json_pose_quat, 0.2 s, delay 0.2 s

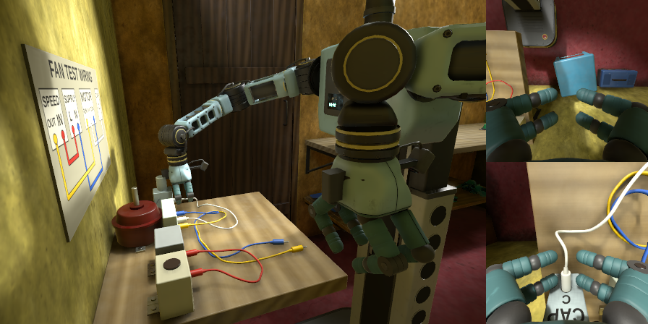R 502 -273 20, -6 0 -100, 2 100 0, 21, tips 19 -19 109, 19 19 109, -19 19 109, -19 -20 109. L 360 327 173, -7 0 -100, 0 100 0, 22, tips 19 19 109, 19 -19 109, -19 -19 109, -19 20 109. Base. Camera 576 539 376, -31 -91 -27, -94 33 -2
{"right": {"position": [0.502, -0.273, 0.020], "rotation": [0.031, -0.008, -0.999, 0.000], "gripper": 0.021, "thumb": [0.019, -0.019, 0.109], "index": [0.019, 0.019, 0.109], "middle": [-0.019, 0.019, 0.109], "ring": [-0.019, -0.020, 0.109]}, "left": {"position": [0.360, 0.327, 0.173], "rotation": [0.034, -0.003, -0.999, 0.001], "gripper": 0.022, "thumb": [0.019, 0.019, 0.109], "index": [0.019, -0.019, 0.109], "middle": [-0.019, -0.019, 0.109], "ring": [-0.019, 0.020, 0.109]}, "base": [0.000, 0.000, 0.000]}

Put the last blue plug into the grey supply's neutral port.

{"right": {"position": [0.493, -0.273, 0.041], "rotation": [0.032, -0.004, -0.999, 0.000], "gripper": 0.022}, "left": {"rotation": [0.034, -0.003, -0.999, 0.002], "middle": [-0.019, -0.020, 0.109]}}
